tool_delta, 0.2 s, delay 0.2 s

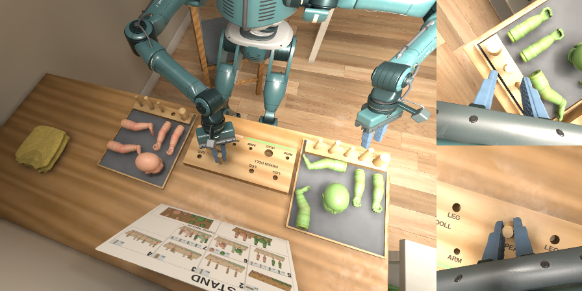R -51 683 290, 7 92 -39, -98 -1 -20, 15. L 404 631 308, 16 93 -34, -89 0 -45, 36. Base. Camera 755, -8 90 44, 100 8 0

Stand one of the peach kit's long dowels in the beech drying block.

R500500500500501500521 L500500500 B500500500
